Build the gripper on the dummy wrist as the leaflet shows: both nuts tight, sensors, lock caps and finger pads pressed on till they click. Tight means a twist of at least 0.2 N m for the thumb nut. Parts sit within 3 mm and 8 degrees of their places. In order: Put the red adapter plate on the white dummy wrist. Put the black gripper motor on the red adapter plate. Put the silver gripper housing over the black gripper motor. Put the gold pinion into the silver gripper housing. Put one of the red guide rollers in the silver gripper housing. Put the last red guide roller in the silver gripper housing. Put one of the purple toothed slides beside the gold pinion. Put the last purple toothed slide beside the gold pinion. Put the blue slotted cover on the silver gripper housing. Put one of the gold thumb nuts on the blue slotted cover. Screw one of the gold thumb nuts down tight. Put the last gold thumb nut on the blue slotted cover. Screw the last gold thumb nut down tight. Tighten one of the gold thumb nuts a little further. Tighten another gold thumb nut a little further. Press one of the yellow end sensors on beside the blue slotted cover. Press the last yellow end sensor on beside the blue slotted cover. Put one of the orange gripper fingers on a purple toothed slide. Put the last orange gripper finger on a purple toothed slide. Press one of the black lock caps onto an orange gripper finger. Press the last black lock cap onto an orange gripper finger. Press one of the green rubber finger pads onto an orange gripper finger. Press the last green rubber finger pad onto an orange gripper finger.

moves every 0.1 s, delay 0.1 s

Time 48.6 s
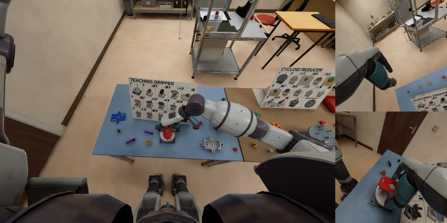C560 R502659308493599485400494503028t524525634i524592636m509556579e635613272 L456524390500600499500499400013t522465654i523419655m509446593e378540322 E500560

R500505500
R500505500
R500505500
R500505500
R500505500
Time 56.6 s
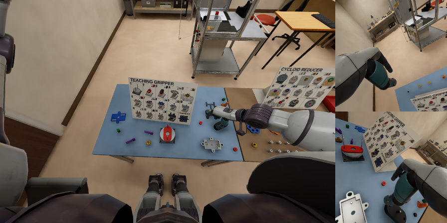C560 R579657323495600501442496581039t521516653i522597655m509555592e674554233 L456524390500600499500499400013t522465654i523419655m509446593e378540322 E500560

R549513510501517497500i500502500m500500501
R542514509501515498500t500499500
R534515507501511498500
R523517504501507498500
R512517502
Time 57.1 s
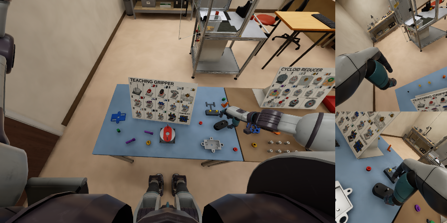C560 R599666327498600503462497592039t521517653i522599655m509554593e675547232 L456524390500600499500499400013t522465654i523419655m509446593e378540322 E500560

R505511501
hold
hold
hold
hold
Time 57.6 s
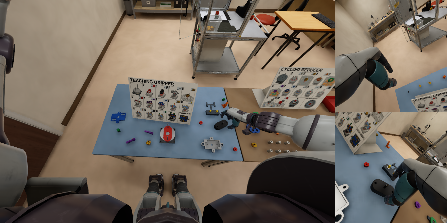C560 R600667328499600503462497592039t521517653i522599655m509554593e674549232 L456524390500600499500499400013t522465654i523419655m509446593e378540322 E500560

R494505500
R489510499
R491516499
R497519500500501500500
R500518500
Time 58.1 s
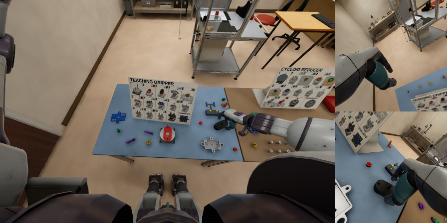C560 R597673328499600503462497593039t521517653i522599655m509554593e673557231 L456524390500600499500499400013t522465654i523419655m509446593e378540322 E500560

R500514500
R500507500500500500500
hold
hold
R500501500t500502500i500498500
R500502500t500505500i500495500
